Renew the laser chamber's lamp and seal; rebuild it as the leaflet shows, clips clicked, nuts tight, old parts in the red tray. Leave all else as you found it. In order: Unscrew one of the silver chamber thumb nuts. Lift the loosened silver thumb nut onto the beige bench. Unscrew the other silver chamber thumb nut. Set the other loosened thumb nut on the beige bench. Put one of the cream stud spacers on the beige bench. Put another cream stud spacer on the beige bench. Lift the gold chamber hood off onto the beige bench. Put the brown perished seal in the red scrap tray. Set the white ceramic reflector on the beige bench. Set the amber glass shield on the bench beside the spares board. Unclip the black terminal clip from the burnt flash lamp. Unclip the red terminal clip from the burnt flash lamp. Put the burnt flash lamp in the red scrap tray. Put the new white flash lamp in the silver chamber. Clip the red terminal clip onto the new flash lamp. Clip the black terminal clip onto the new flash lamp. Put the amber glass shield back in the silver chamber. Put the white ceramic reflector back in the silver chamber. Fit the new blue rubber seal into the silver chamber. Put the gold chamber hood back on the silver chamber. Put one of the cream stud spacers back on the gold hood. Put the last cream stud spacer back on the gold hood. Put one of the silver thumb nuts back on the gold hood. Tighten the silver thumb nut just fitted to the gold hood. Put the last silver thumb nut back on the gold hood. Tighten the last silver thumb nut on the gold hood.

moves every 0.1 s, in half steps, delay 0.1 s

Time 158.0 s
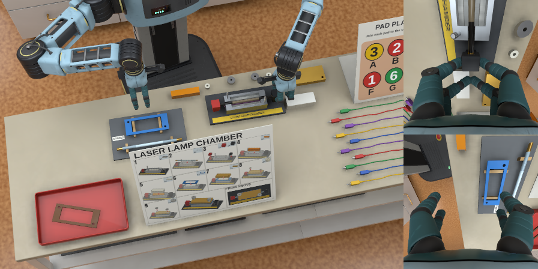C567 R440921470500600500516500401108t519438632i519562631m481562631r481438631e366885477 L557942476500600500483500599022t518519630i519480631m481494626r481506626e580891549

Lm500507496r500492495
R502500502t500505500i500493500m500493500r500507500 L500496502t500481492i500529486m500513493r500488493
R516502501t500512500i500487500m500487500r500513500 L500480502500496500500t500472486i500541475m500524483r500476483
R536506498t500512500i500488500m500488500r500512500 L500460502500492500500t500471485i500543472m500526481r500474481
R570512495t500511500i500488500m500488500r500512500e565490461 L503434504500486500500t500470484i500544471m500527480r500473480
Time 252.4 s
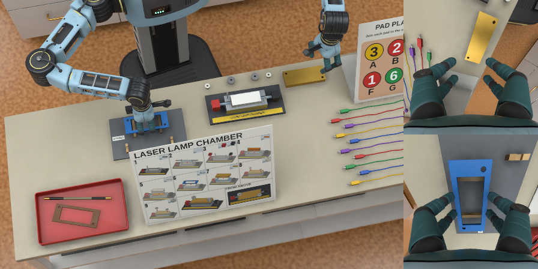C567 R444943451500600500516500401054t519466631i519536631m481536631r481466631e370892473 L589921495500600500453500588050t519533631i519467631m481467631r481533631e585887569

R555402513
R586426521
R612452527
R627476532
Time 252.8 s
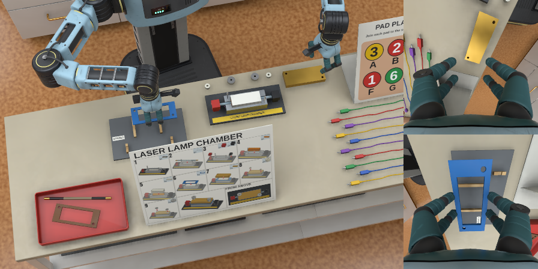C567 R456928454500600500516500401054t519466631i519536631m481536631r481466631e382885468 L589921495500600500453500588050t519533631i519467631m481467631r481533631e585887569

R631488534e625478472
R633492535
R633494535
R633496535
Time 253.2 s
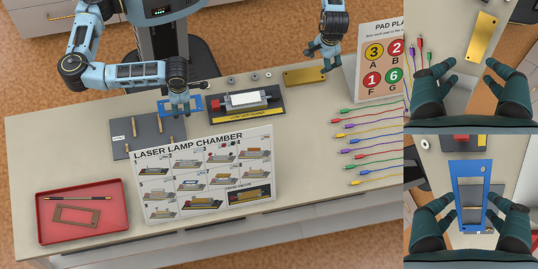C567 R475926458499600500516500401054t519466631i519536631m481536631r481466631e398883465 L589921495500600500453500588050t519533631i519467631m481467631r481533631e585887569

R633496533
R633496533499500496500
R633496533
R633496533
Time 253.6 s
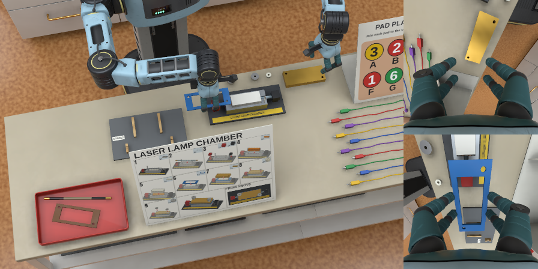C567 R500925464499600500516501401054t519466631i519536631m481536631r481466631e425881467 L589921495500600500453500588050t519533631i519467631m481467631r481533631e585887569

R633498533
R622506531
R601516524
R570524517
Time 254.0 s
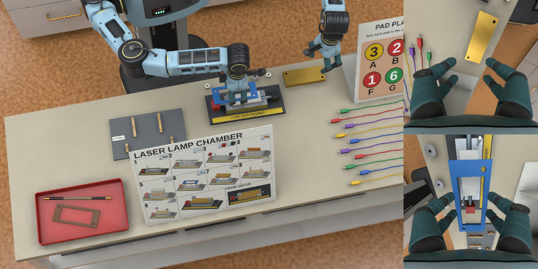C567 R519925469499600501516501401054t519466631i519536631m481536631r481466631e441880474 L589921495500600500453500588050t519533631i519467631m481467631r481533631e585887569

R540526510
R519522505
R506516501500500498500
R500510500
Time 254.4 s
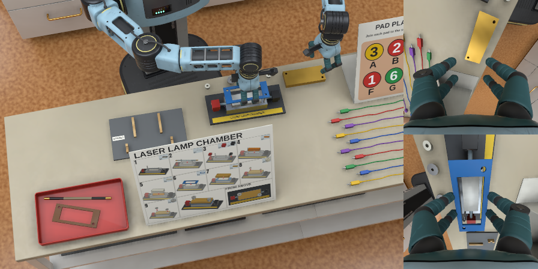C567 R527929470500600500516500401054t519466631i519536631m481536631r481466631e451882480 L589921495500600500453500588050t519533631i519467631m481467631r481533631e585887568

R498504500
hold
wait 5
R494498501
hold
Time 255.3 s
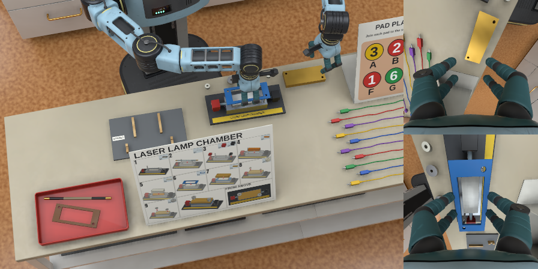C567 R527930470500600500516500401054t519466631i519536631m481536631r481466631e451883481 L589921495500600500453500588050t519533631i519467631m481467631r481533631e585887568

hold
hold
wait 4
R497504505
R497510505
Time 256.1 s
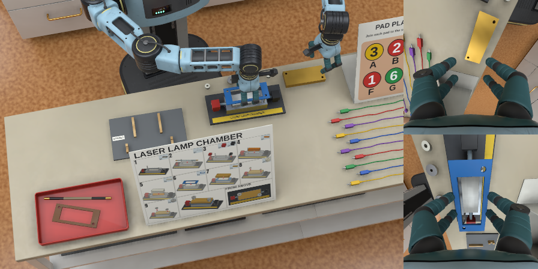C567 R527930470500600500516500401054t519466631i519536631m481536631r481466631e451883480 L589921495500600500453500588050t519533631i519467631m481467631r481533631e585887568

R497512505
R498512502
R498514502
R498518502
